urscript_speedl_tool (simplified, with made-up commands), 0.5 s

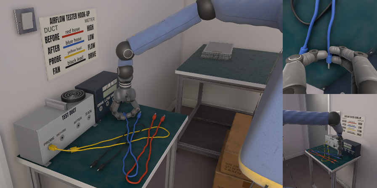R -78 680 1180, -3 100 4, -98 -2 -20, 6, tips 0 -18 158, 15 6 160, -15 15 161. Camera 685, 1 42 91, 100 -1 0

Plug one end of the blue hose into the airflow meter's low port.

speedl(in_tool([-0.004, 0.002, -0.040, -0.01, 0.01, -0.25]), a=5)
rq_move(255)
set_thumb([0.000, 0.000, 0.000])
set_index([0.000, 0.000, 0.000])
set_middle([0.000, 0.000, 0.000])
